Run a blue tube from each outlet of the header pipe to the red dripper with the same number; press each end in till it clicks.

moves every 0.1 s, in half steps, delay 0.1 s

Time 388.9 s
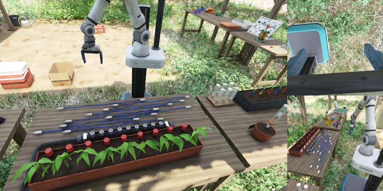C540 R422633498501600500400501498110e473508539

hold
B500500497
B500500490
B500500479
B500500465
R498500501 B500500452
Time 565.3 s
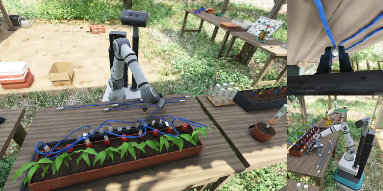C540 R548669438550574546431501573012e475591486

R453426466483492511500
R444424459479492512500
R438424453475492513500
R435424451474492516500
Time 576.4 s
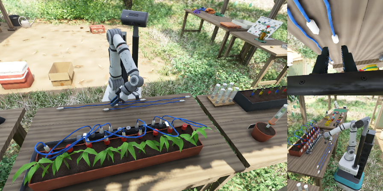C540 R463669428432572486516497401023e462586509

R500510500503496501500
hold
R500500500
hold
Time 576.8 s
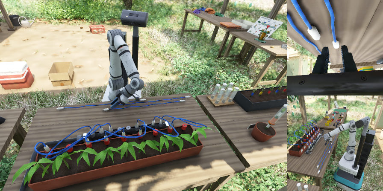C540 R463672428431571486520500402023e463586507

R498500501
R489504498
R476510494500498500500
R467516491
R463520492500496500500
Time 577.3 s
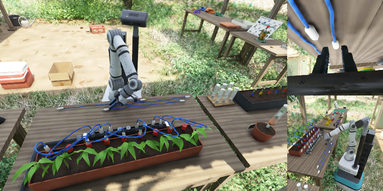C540 R459674427431571485521500402023e462586507

R472522493
R482520496
R492516496
R496512500
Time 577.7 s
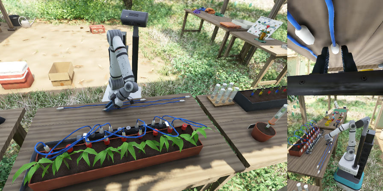C540 R454678426431571485522500402023e462586506

hold
R498504501
R498504501500500500477
hold
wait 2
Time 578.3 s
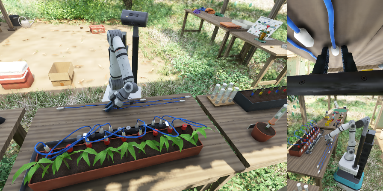C540 R454679426431570485522500402021e462586506

hold
hold
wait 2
R499494498
R499484498
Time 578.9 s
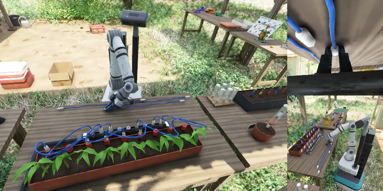C540 R454679426431571485522500402012e462586507

R501468497497502497500
R504458494496504495500
R507458491494510489500
R510464488490514485500
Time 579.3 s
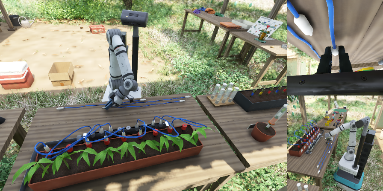C540 R454673425432572484521498402012e461586509

R513474483486518480500
R516484479485520476500
R517490477484520474500
R517492477483522472500
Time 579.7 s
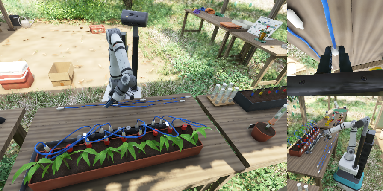C540 R458667421443581485504485401012e460585511

R517490477483522472500
R519490476482522475500
R519490476482522475500
R519488476483520472500
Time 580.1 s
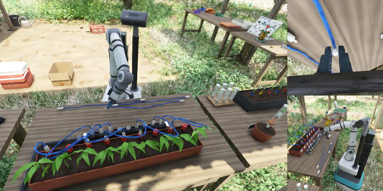C540 R461665416457589482484473405012e459585511

R519488476483520472500
R519488476484522474500
R518488474484522474500
R518488474481522473500
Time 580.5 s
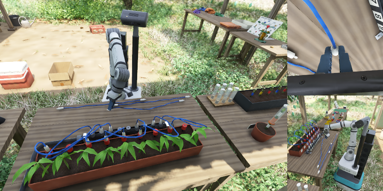C540 R466662410472593477463468413012e459585512

R517488477481522473500
R516486475484522474500
R518486474484522474500
R518486474483522472500
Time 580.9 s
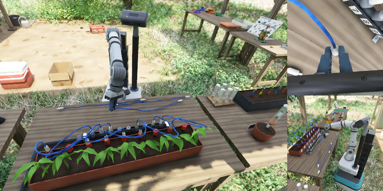C540 R469659405487594469442467425012e459585513

R516484475481520473500
R516484473482520475500
R518486474484522474500
R518486474483522472500
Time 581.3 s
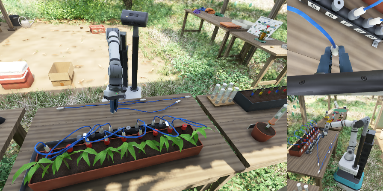C540 R473656399499591458425471440012e458585515

R516484475481522473500
R516484473481522473500
R516484473484522474500
R516484473484520474500
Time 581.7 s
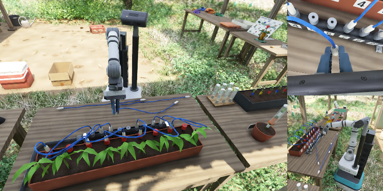C540 R477653393509583445411481457012e458585516

R516484473484520474500
R513488472485520476500
R513500467486516480500
R514510463490512485500
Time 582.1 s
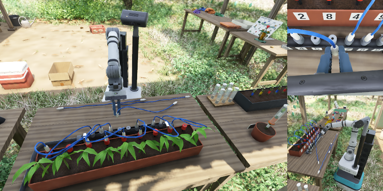C540 R480650387514574435404494473012e458585515

R511520462494508489500
R510524464496504495500
R507522472
R504514482
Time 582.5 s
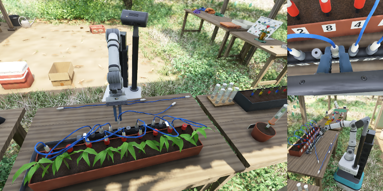C540 R482655379515571431402500478012e459586507

R502506493
hold
R500500500
hold
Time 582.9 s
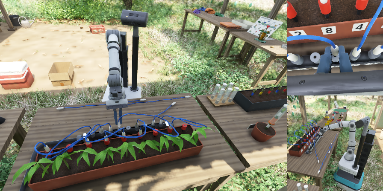C540 R482656377515571431402499478012e460586506

R500500500
hold
hold
hold
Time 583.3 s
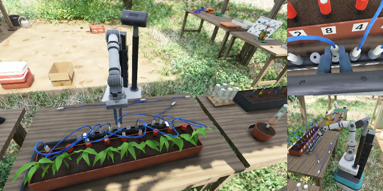C540 R482656377515571431402499478012e460586506

hold
hold
hold
hold
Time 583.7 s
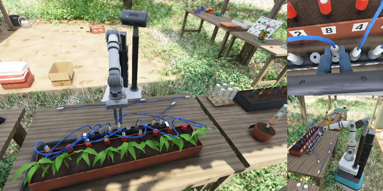C540 R482656377515571431402499478012e460586506

hold
R503504501
R503510501
R503516501
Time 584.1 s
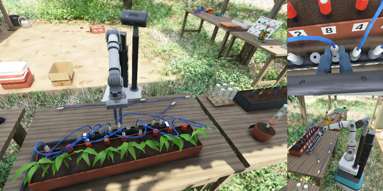C540 R483657377515571431402499478012e460586506

R502516499
R502514499
R502512499
R500510500
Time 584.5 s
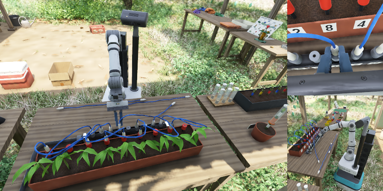C540 R483660377515571431402499478012e460586505

hold
R500506500
hold
hold
R501516497504500500500
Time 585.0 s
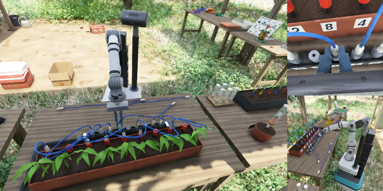C540 R483661377515570430402499478012e460586505

R501526497
R500538496505500502500
R502546493507500502500
R502548493
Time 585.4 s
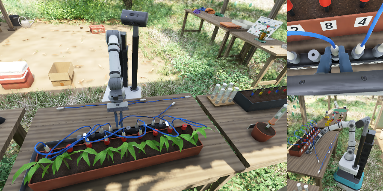C540 R483662377515570430402499478012e460586503

hold
R502540493
R502538493
R500530496
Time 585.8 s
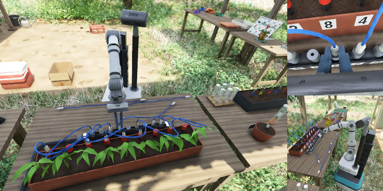C540 R483663377515570430402499478012e460586503

R501518497507500502500
R500506500504500500500
R500498500502500499500
R501496502
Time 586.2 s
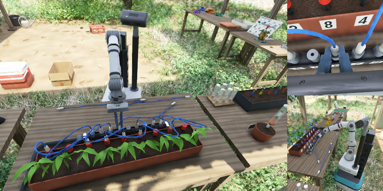C540 R483663377515570431402500478012e460586504

hold
R501494502500500500500
hold
R501494502500500500516
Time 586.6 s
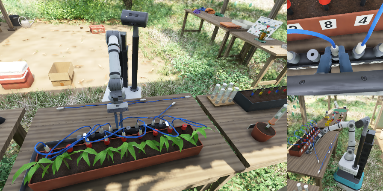C540 R483663377515571431402500478012e460586504

hold
hold
hold
hold
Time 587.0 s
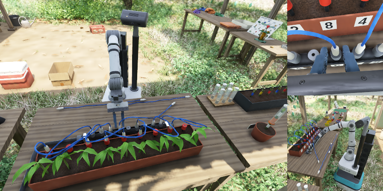C540 R483662377515571431402500478028e460586504

R500502500
hold
hold
hold
R498494507
